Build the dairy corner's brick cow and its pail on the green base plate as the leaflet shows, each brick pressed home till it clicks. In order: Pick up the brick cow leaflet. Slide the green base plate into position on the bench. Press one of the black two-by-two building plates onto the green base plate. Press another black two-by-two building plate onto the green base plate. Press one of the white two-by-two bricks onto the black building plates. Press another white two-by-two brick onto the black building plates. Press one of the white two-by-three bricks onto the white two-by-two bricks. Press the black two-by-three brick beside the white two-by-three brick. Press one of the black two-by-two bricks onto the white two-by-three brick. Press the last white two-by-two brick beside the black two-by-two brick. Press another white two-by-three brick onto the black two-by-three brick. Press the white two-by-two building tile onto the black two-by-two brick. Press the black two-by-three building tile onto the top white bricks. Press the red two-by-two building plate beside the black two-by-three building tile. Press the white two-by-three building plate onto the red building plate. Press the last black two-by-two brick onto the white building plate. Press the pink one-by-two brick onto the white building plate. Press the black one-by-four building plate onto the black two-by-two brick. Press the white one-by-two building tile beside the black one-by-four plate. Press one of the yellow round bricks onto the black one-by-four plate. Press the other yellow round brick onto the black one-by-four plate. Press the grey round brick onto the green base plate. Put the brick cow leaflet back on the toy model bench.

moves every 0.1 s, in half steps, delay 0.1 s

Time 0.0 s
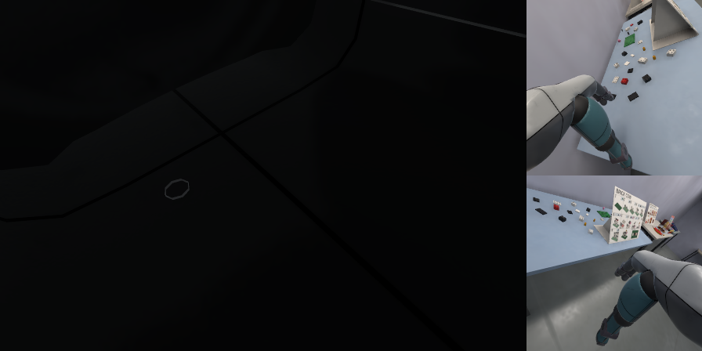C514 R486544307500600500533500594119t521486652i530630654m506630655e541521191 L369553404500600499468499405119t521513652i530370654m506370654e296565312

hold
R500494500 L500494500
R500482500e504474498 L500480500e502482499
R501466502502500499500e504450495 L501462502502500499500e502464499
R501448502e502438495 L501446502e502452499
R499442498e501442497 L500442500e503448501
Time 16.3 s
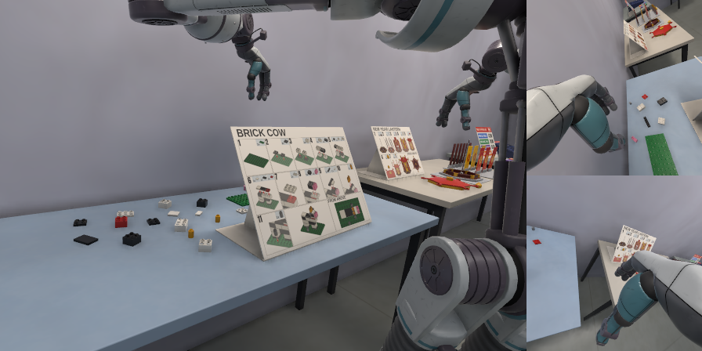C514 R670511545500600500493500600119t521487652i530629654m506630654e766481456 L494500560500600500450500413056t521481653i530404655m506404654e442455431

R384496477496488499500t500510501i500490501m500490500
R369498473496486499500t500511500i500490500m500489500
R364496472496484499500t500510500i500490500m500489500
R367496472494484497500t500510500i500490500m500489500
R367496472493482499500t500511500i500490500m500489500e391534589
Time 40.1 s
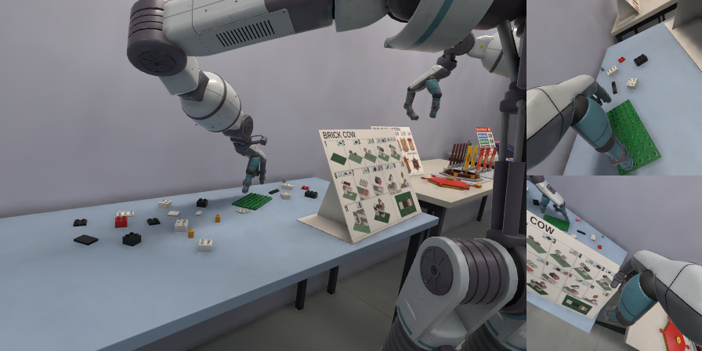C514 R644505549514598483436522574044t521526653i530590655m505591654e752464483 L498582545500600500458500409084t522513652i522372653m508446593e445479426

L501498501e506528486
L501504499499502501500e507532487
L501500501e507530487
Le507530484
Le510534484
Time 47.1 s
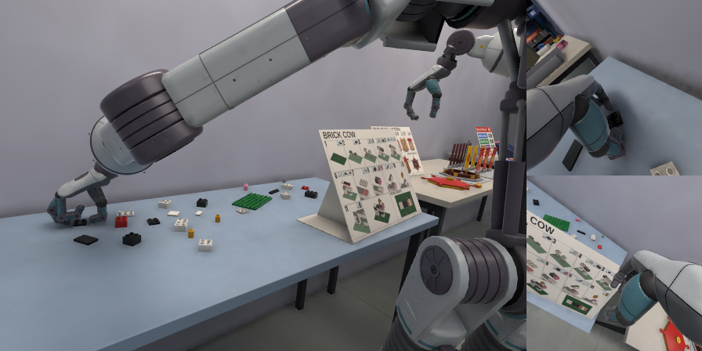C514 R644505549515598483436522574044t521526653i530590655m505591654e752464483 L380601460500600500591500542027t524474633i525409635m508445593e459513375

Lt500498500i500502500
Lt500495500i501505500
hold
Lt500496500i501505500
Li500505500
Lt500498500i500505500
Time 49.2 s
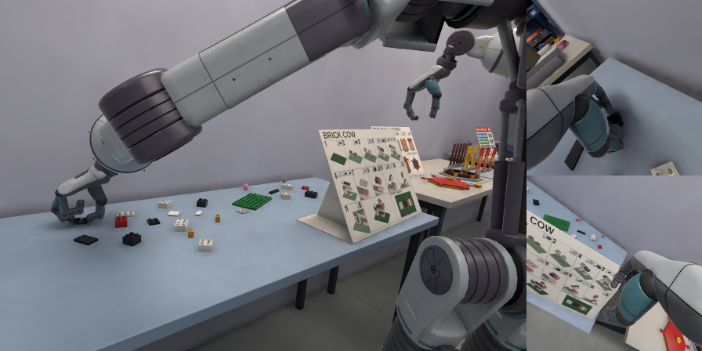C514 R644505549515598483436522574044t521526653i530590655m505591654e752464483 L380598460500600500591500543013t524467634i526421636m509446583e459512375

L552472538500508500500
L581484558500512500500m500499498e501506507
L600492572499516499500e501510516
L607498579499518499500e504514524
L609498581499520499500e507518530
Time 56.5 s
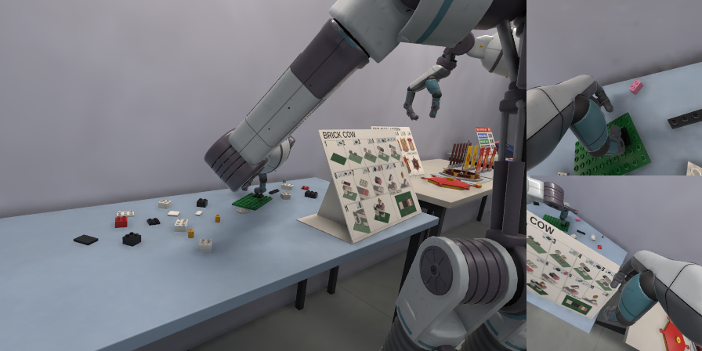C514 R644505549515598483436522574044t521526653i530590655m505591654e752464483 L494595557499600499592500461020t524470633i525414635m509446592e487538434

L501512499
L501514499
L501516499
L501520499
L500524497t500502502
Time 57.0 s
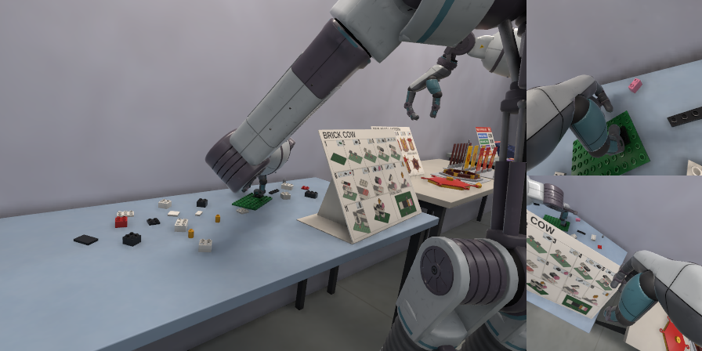C514 R645505549514598484436522574044t521526653i530590655m505591654e752464483 L495596557500600500592500461018t524468631i525414635m509446593e488538433

L500526497t500503503
L499530499
Lt501503504
L497528497t501504505
hold
Lt502505506
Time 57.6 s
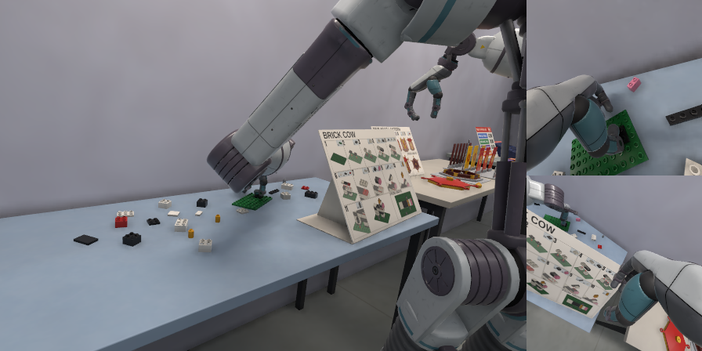C514 R645505548514598483436522574044t521526653i530590655m505591654e752464483 L495597557501600500592499461018t523468630i525414635m509446593e489539434

L497526497t502508507i500498500
L496514499t502512507i500495500
L497500500t501513507
L500482500t501513506
L500468497500502503500t500511504i499499500e484488499
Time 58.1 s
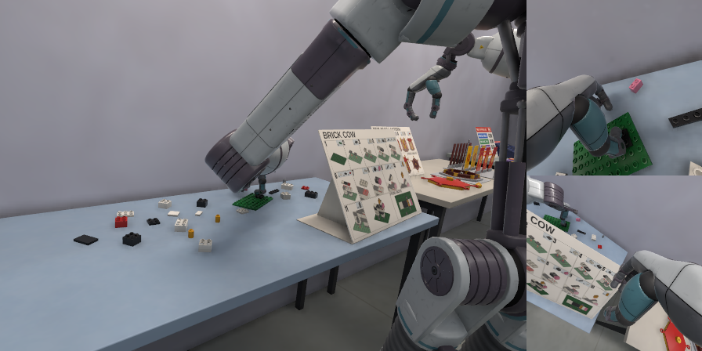C514 R644505549515598483436522574044t521526653i530590655m505591654e752465483 L494595557501600499592499461027t525475635i525409635m509446593e488538434

L489466486500512503500t500502500e466478480
L479476470501526501500t499495496e449470455
L468492453500538500500t499493496e431460428
L462496448500548500500t499495497e418448418
L459498448500554500500e415436415
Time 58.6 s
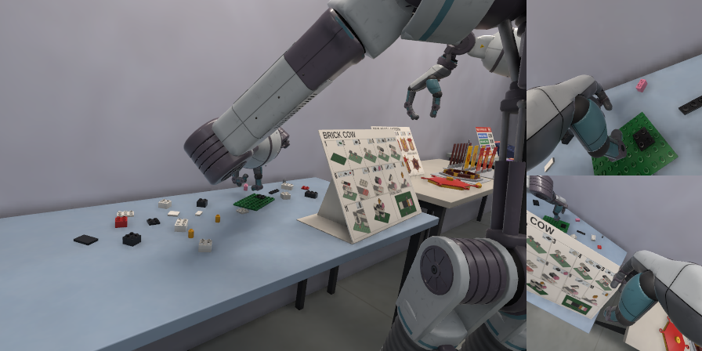C514 R644504549514598484436522574044t521526653i530590655m505591654e752464483 L489589550499600499582501442029t524476634i525409635m509446593e478532425

L463500449500554497500e418426421
L465496453500554497500
L468500453500554497500
L468500456500554497500
L468500459501554496500
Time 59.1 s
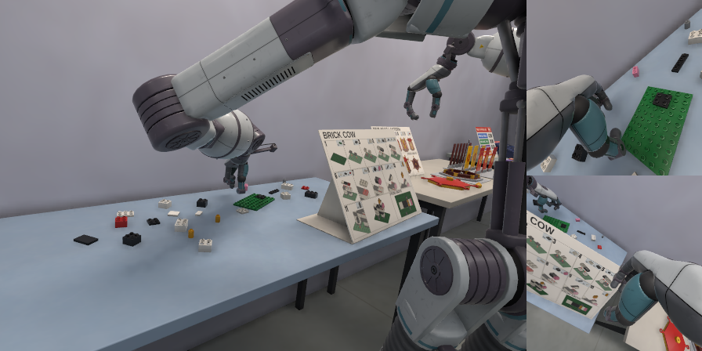C514 R644504549514598484436522574044t521526653i530590655m505591654e752464483 L479589538498600500544501410027t524475633i525409635m509446593e457513407

L468500462500554494500
L468500462499554496500
L468498462500552497500
L468498462500552497500
L470498467500546497500e475418511
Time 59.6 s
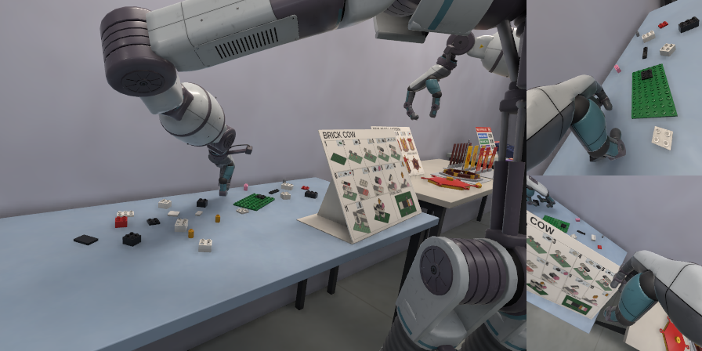C514 R644505549514598484436522574044t521526653i530590655m505591654e752464483 L471589527498600500496500400027t524475633i525409635m509446593e444488400

L470500473500538497500e483438511
L473500476500536497500
L477500475499536499500
L477500477500536500500
L479500476500538500500
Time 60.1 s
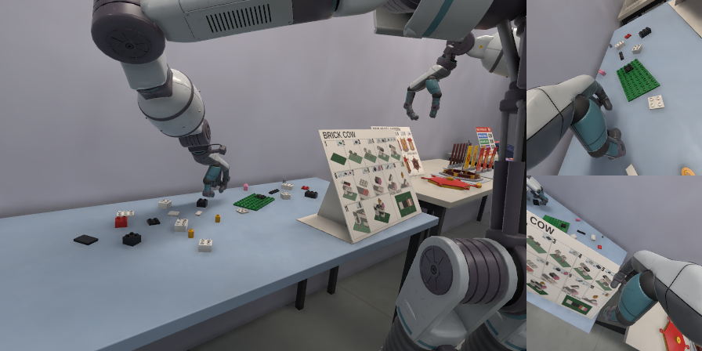C514 R644505549515598483436522574044t521526653i530590655m505591654e752464483 L465589520499600500460499408027t524475633i525409635m509446593e440474402

L476500473499544499500
L475500469499552499500
L473500467499554499500
L472500466499554499500
L470500467499554499500
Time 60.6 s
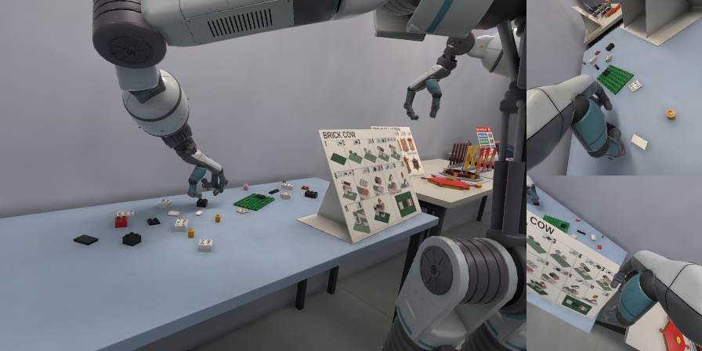C514 R644505549514598484436522574044t521526653i530590655m505591654e752464483 L459589512499600501425500434027t524475633i525409635m509446593e441476400

L470502465497554500500
L470500465497554500500
L470500465497554500500
L470502462496554501500
L469502463497554503500
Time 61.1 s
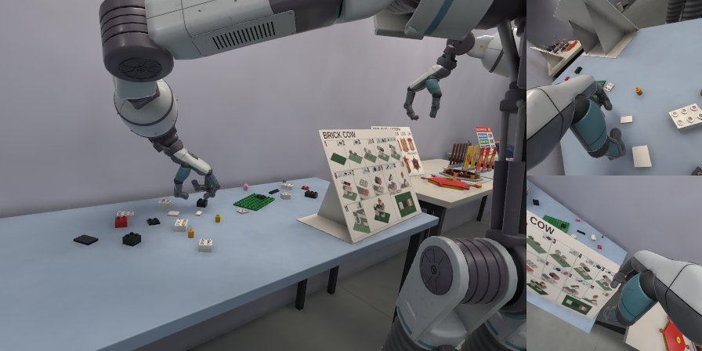C514 R644505549515598484436522574044t521526653i530590655m505591654e752464483 L450589502501600501401501484027t524475633i525409635m509446593e443483404

L469502463497554503500
L469500460496554501500
L468500459496552501500
L466502458497552503500
L466502458497554503500
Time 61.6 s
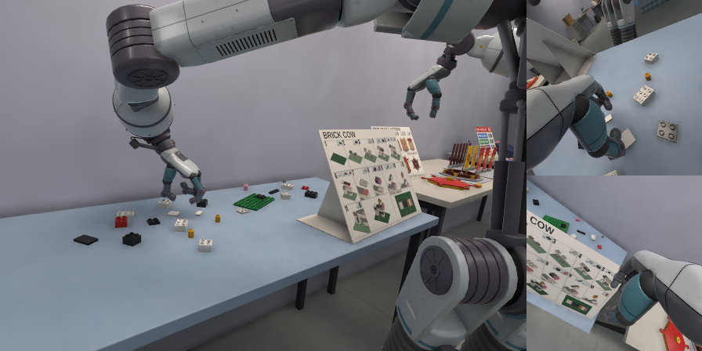C514 R644505549515598484436522574044t521526653i530590655m505591654e752464483 L443589492501600501404501527027t524475633i525409635m509446593e444485407

L463502455497554503500
L462502453497554503500
L460502452497554503500e494482503
L460504449497552503500
L460508452497546503500
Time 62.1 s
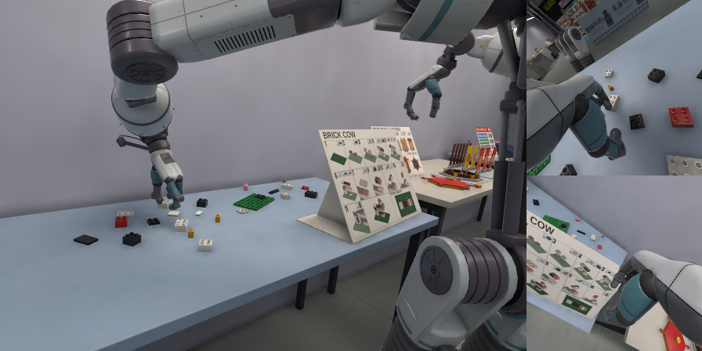C514 R644505549515598483436522574044t521526653i530590655m505591654e752464483 L434589480501600501428500570027t524475633i525409635m509446593e443483408

L472516463497534503500
L482520476497522503500
L490514490
hold
hold
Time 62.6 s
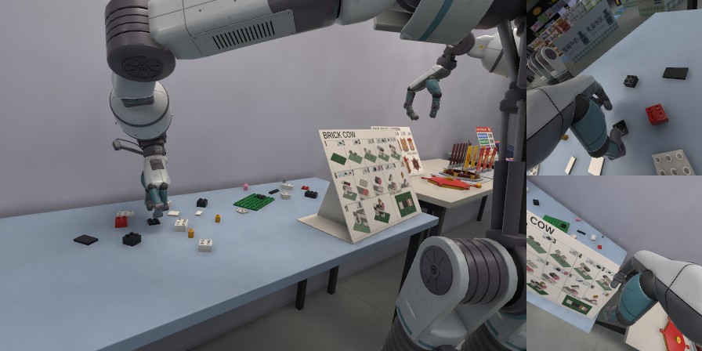C514 R644505549515598483436522574044t521526653i530590655m505591654e752464483 L428592473501600500446501584027t524475633i525409635m509446593e443482407

hold
L500514508501502501500
L497530517
L497538514
L497532508
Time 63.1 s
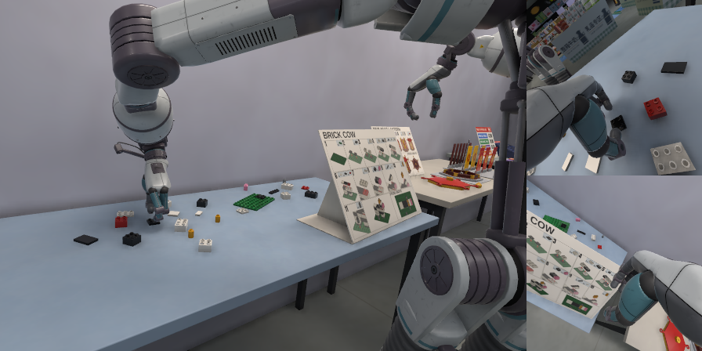C514 R644505549515598483436522574044t521526653i530590655m505591654e752464483 L428596476500600500446500584027t524475633i525409635m509446593e444485409

L499520501500502503500
hold
hold
hold
Li500502500
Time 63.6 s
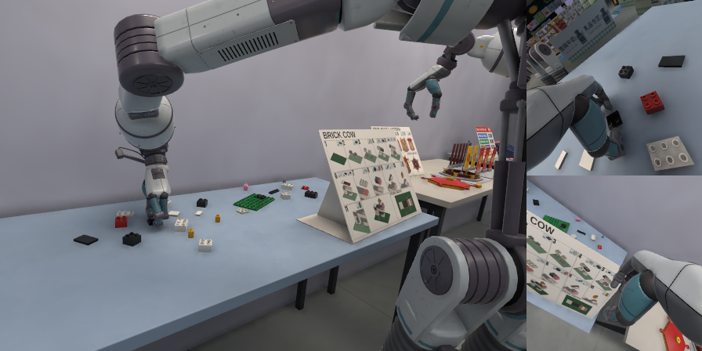C514 R644505549515598484436522574044t521526653i530590655m505591654e752464483 L428600476499600500447500585027t524475633i525409635m509446593e445489411

Lt500497500i500505500
hold
Lt500495500i500505500
Lt500496500i500505500
Li500505500
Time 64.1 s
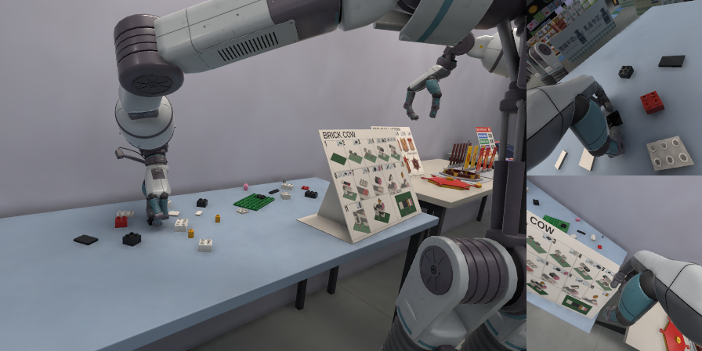C514 R644505549515598483436522574044t521526653i530590655m505591654e752464483 L427600476499600500447499585021t524471634i525415635m509446593e445488411

Lt500497500i500505500
Lt500497500i500505500
Lt500497500i501505500
Lt500497500i501505500
Lt500500499i500502499
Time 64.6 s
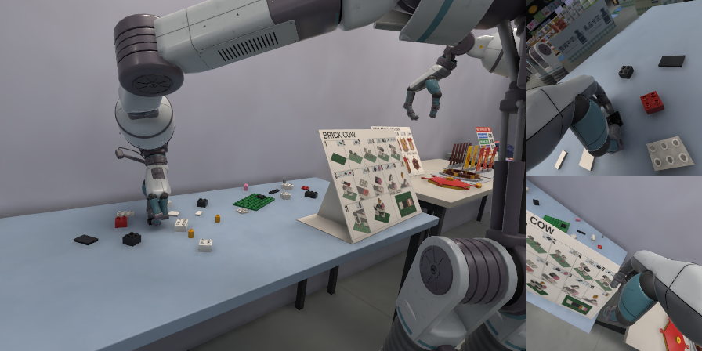C514 R644505549515598483436522574044t521526653i530590655m505591654e752464483 L427600476499600500447499585014t524467634i526421636m509446593e445488411

Lt501496498i501504498m500500497
Lt501493496i501507496m500501496
Lt501492497
Lt500491496i501510496m500500496
Lm500500496
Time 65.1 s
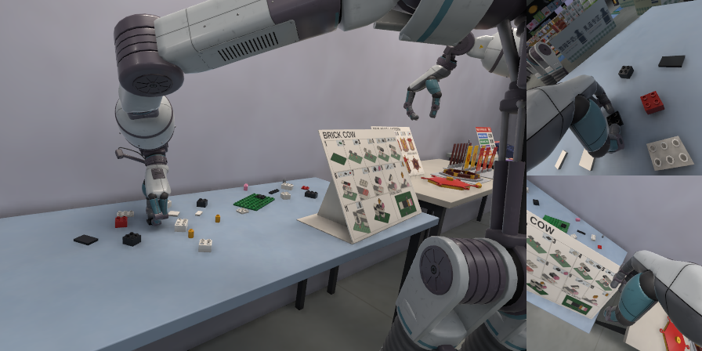C514 R644505549515598483436522574044t521526653i530590655m505591654e752464483 L427600476499600500447500585013t525467634i526421636m509446589e445488411

Lm500500496
Li502510496m500500496
hold
L500498500m500500496
L501482501
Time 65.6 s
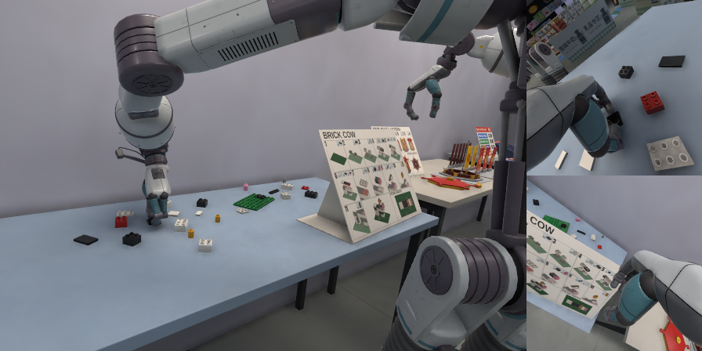C514 R644505549515598483436522574044t521526653i530590655m505591654e752464483 L428600476499600500447500585013t524466634i526421636m509446583e445488411

L506464503t500492497m500499497
L523464520500496500500
L545476540499490499500
L573488565500486497500
L589492584500480500500
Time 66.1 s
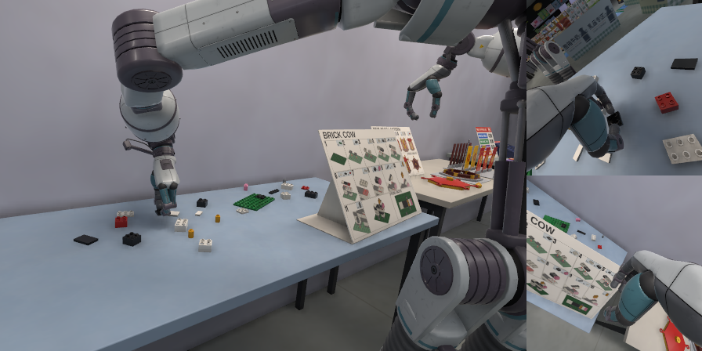C514 R644505549515598483436522574044t521526653i530590655m505591654e752464483 L437593484499600500442499581013t524466634i526421636m509445579e445488412

L599494591500476500500
L600494589500474500500
L600494589501472499500e528540551
L602492591501472499500e531538554
L600492592501472499500e534538554
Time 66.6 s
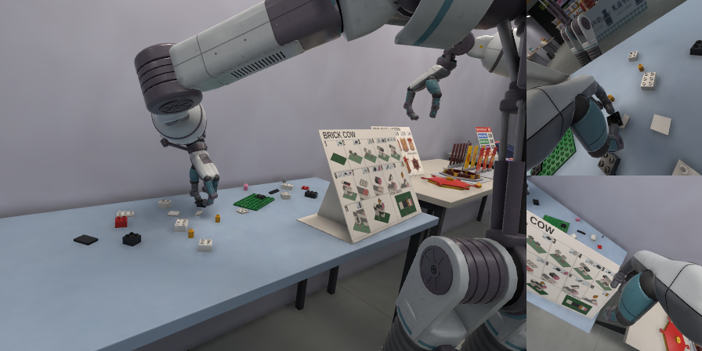C514 R644505549515598483436522574044t521526653i530590655m505591654e752464483 L461591506499600500426499567013t524466634i526421636m509445579e451498422

L599494591501472499500
L599494591501472499500
L599494591501474499500
L593498585500478500500
L583506575500482500500
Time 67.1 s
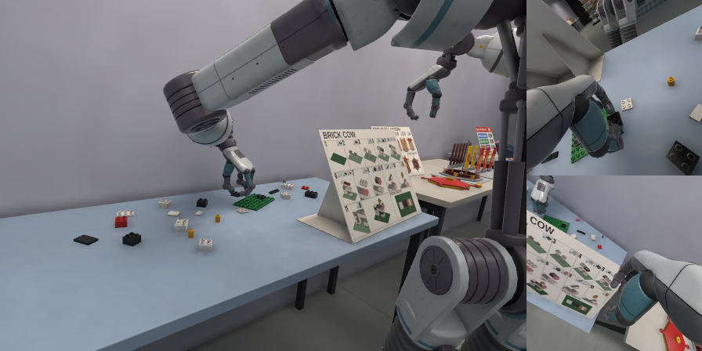C514 R644505549515598483436522574044t521526653i530590655m505591654e752464483 L487589530499600499412499547013t524466634i526421636m509445579e462508438

L557520551503488500500
L530530527503494500500
L508524508
hold
L499500499
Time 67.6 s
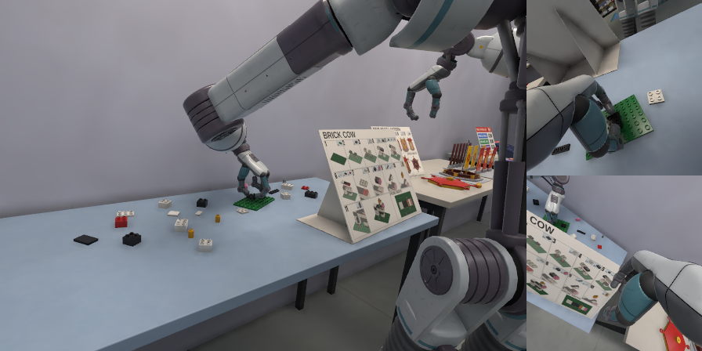C514 R644505549515598483436522574044t521526653i530590655m505591654e752464483 L498593540498600499408499540013t524466634i526421636m509445579e471514447

hold
hold
L501504499
L506508497500502500500
L507510496
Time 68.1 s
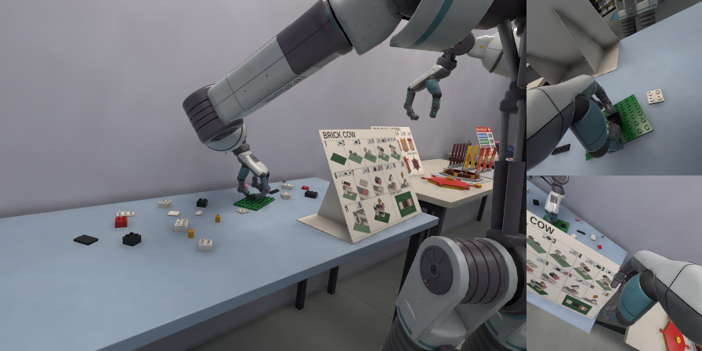C514 R644505549515598483436522574044t521526653i530590655m505591654e752464483 L499594540498600500408499540013t524466634i526421636m509445579e471514447

L507510496500502500500
L504510499
L503512500
L499512501
L499512501
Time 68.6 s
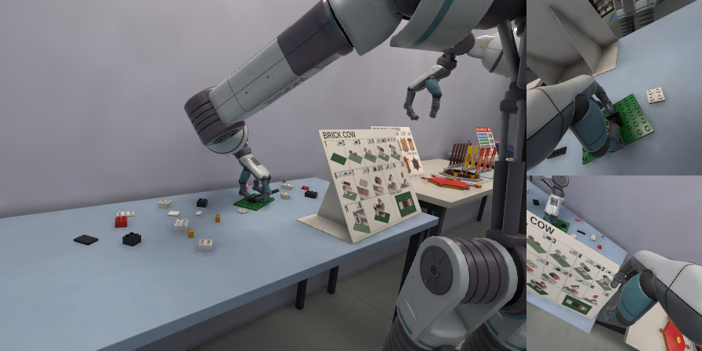C514 R644505549515598483436522574044t521526653i530590655m505591654e752464483 L500597539499600500409499541013t524466634i526421636m509445579e472515447

L497510500
hold
hold
L499504499t501494498i501508497m500499499
L499502499t500498499i500503499m500499500
L500500500t500501500i500499500m500501500
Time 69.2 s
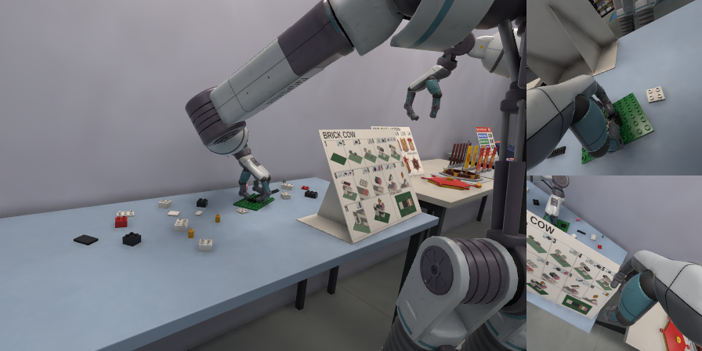C514 R644505549514598483436522574044t521526653i530590655m505591654e752464483 L500597539498600500409499541013t524466634i526421636m509445579e472516447

Lm500501501
Lt500502500i500499500
L500498500i500498500
L503488497500502500500t500503500i499496500
L507480496t500504500i499494500m500501505
L521484490500502497500t500502499m500500507e490492493
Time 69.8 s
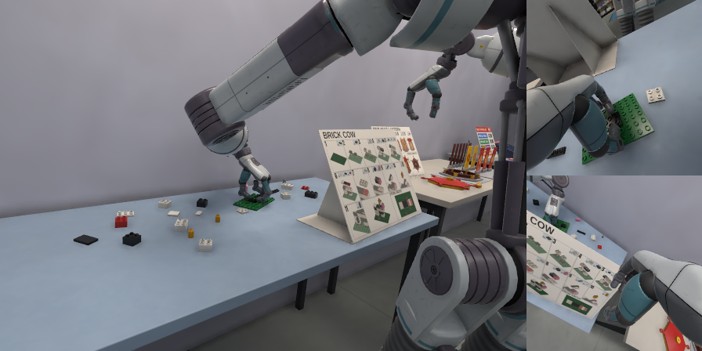C514 R644505549515598483436522574044t521526653i530590655m505591654e752464483 L500596539498600500409499542017t524469634i526418636m509445580e472515447

L533494484500504497500t501500499i500497499m500501509e493500490
L535502484m500500508e499506490
L531508486500502497500
L518508493m500499503
L506512497
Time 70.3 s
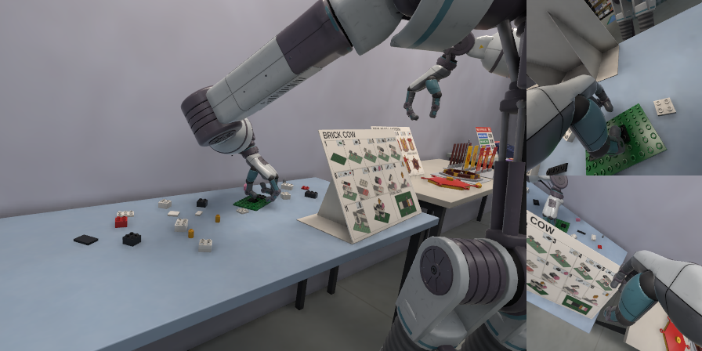C514 R644505549515598484436522574044t521526653i530590655m505591654e752464483 L507594536500600500410500544020t524470633i526413635m509446591e470515444

L500512500i500501500
L500512500m500500501
L500516500t499500501
L499518501t499500502
L500522500
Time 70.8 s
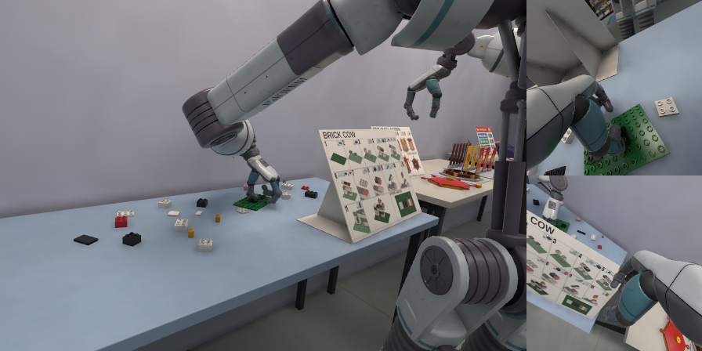C514 R644505549515598484436522574044t521526653i530590655m505591654e752464483 L508596536500600501410500544019t525469632i526414635m509446593e471516444

L500526500t498501503
L500528500
L500532500t498503504
Lt498503505
L503530500t498504505
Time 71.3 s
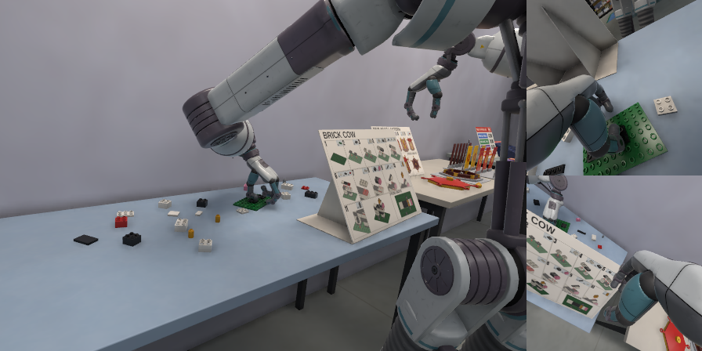C514 R644505548514598483436522574044t521526653i530590655m505591654e751464483 L507597536499600502410498544017t525467630i526414635m509446593e471516444

Lt498505506
hold
L503528500t498508507i499498500
L503516500t498512507i499495500
L504500499t498513507
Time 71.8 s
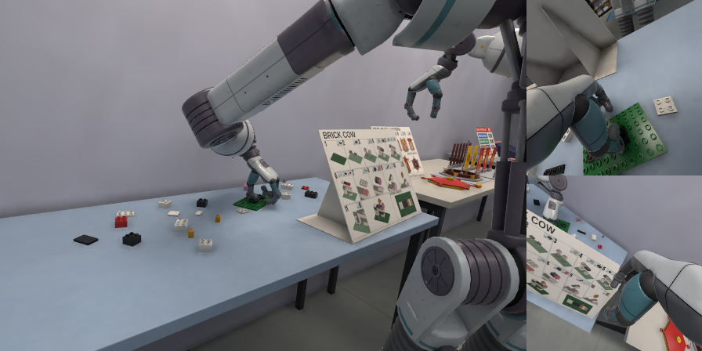C514 R645505548514598483436522574044t521526653i530590655m505591654e752464483 L508597536498600502410497544019t524469631i525413635m509446593e471516444

L501482501t498513506
L497468500496500496500t499511504
L492466486497488497500t501501499
L487476465499476499500t502495496
L482488448499462499500t502493496
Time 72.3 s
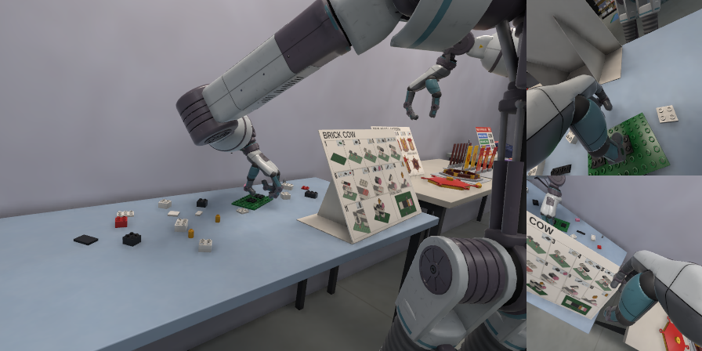C514 R644504549514598484436522574044t521526653i530590655m505591654e752464483 L507591534499600500408499539033t523481637i525409635m509446593e468515442

L477494441499452499500
L477498441500448497500
L479500445500448497500
L482498448500446497500e452452407
L483498449500446500500
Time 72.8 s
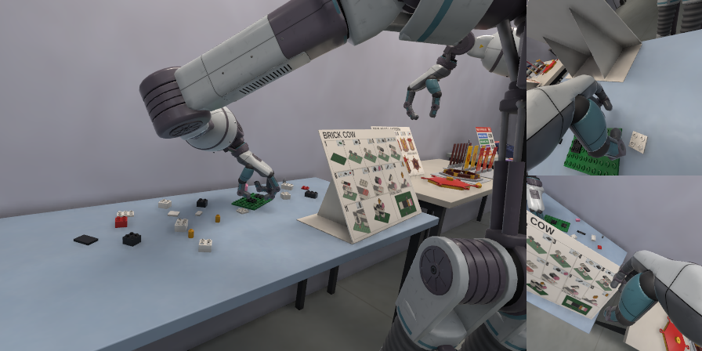C514 R644504549514598484436522574044t521526653i530590655m505591654e752464483 L502589519500600500400500495027t524475634i525409635m509446593e456509418

L483498452501446499500
L483498455501448499500
L483500455501448499500
L486500455501446499500
L484500456501446499500
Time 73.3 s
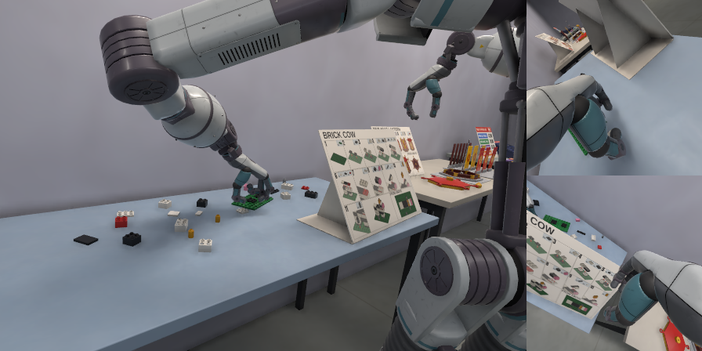C514 R644504549514598484436522574044t521526653i530590655m505591654e752464483 L497589507500600500414499448027t524475634i525409635m509446593e446492398

L486500458501448499500
L489500463501454499500
L492500469500462500500e487440487
L494500472500466500500e494464483
L497502475500470500500
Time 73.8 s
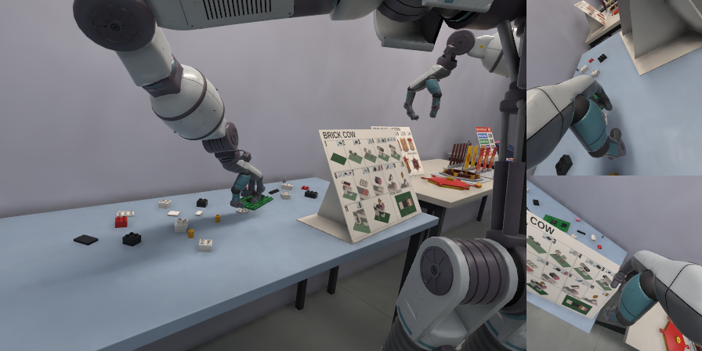C514 R644504549514598484436522574044t521526653i530590655m505591654e752464483 L493588497500600500444500417027t524475634i525409635m509446593e439470392

L497502477501474499500
L499500482501474499500
L499502479499472499500
L494502472499464499500e523556415
L487500465500454500500e535572391
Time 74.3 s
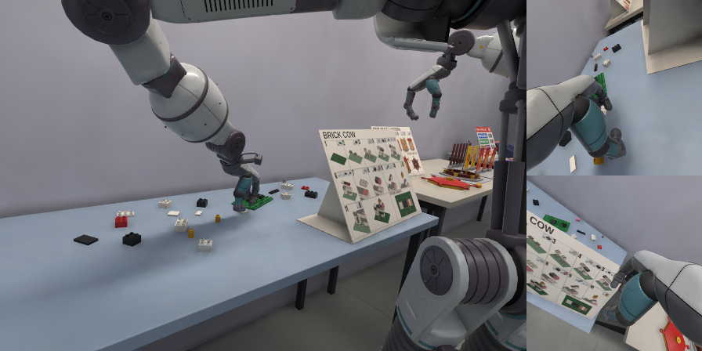C514 R644505549514598483436522574044t521526653i530590655m505591654e752464483 L491588491501600500468500405027t524475634i525409635m509446593e440468384

L483498460500448503500e548582381
L483498460500448503500e567600380
L486496463500448503500e579606387
L484502459499446501500
L486496466501446501500
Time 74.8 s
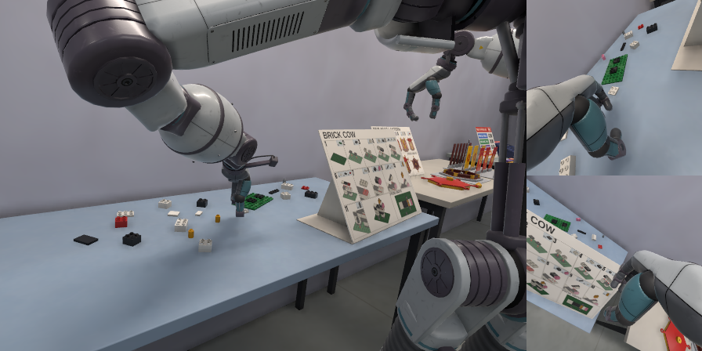C514 R644504549514598484436522574044t521526653i530590655m505591654e752465484 L486588479501600500521500402027t524475634i525409635m509446593e458495349

L486502460499448501500
L486502460499448501500
L486500460499448501500e589574453
L486500460499448501500e586568462
L486500460499448501500e583564473
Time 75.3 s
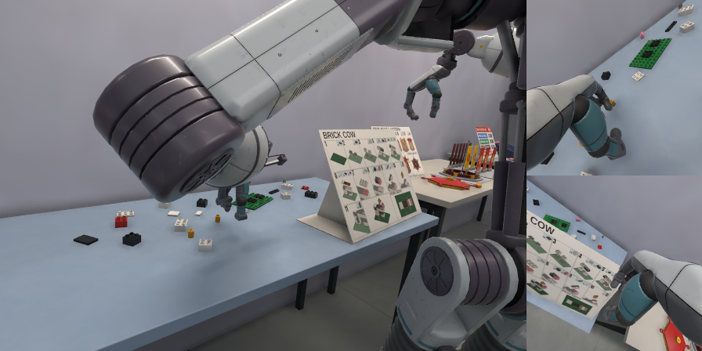C514 R644504549514598484436522574044t521526653i530590655m505591654e752464483 L482587469501600501560500420027t524475634i525409635m509446593e477512336

L487504456499446501500e583562482
L486498460499446501500
L484502456497448500500
L483502455497448500500
L484500453499448501500
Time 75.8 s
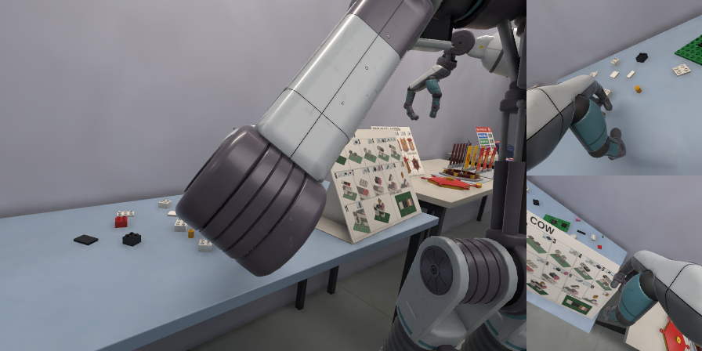C514 R644505549514598483436522574044t521526653i530590655m505591654e752464483 L477587457500600501591500459027t524475634i525409635m509446593e499526329

L485502450497448500500e565542503
L482504448497450500500e557534506
L482506450497454500500e554532506
L486510463497466500500e542526506
L493516476497478500500e528518506
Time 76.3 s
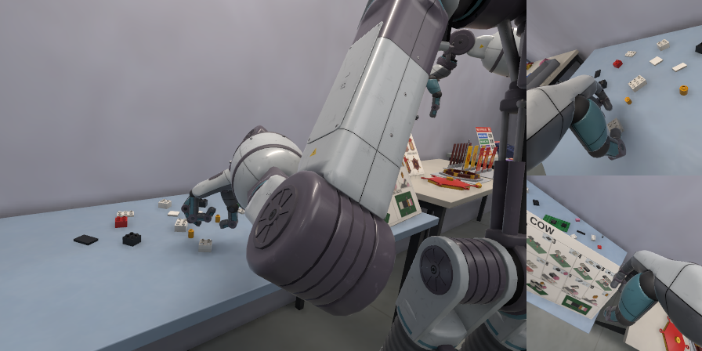C514 R644505549515598483436522574044t521526653i530590655m505591654e752464483 L472588441500600501600500505027t524475634i525409635m509446593e519537328

L497512492499488499500
hold
hold
hold
hold
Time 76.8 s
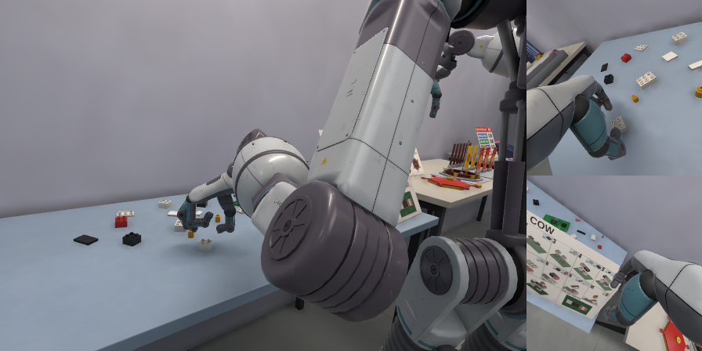C514 R644505549515598483436522574044t521526653i530590655m505591654e752464483 L471589440500600500599500511027t524475634i525409635m509446593e521538329

hold
L499520496
L496540490
L496548490500498500500e511500494
L499542496e507502499
L500526500
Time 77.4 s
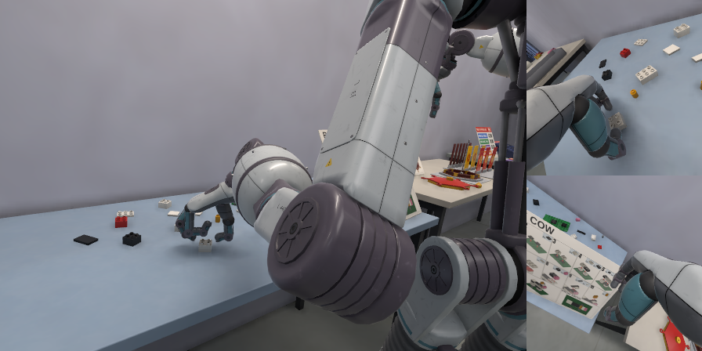C514 R644505549515598483436522574044t521526653i530590655m505591654e752464483 L471596439501600500599500511027t524475634i525409635m509446593e523538328

hold
hold
hold
L500500500i500502500
Lt500497499i501505500
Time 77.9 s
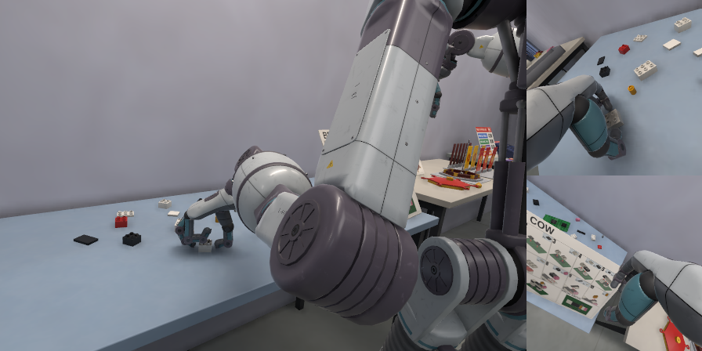C514 R644505549515598483436522574044t521526653i530590655m505591654e752464483 L471599439500600500599500511027t524475634i525409635m509446593e523539329

hold
Lt500495500i501505500
Lt500496500i500505500
Li500505500
Lt500497500i501505500
